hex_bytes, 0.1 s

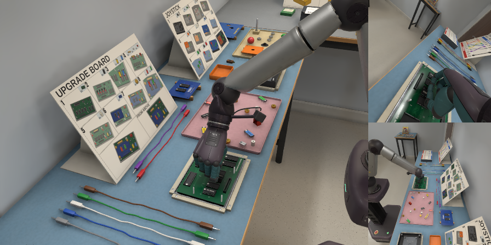R 66 677 703, 0 100 0, -40 0 -92, 0, tips 18 40 105, 21 50 105, 7 45 62, -10 43 56, -22 42 51. Base. Camera 693, -2 57 82, 100 3 0

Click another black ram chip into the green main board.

800800800800800800FFF800800800800800800800800800800800800800800800800800800
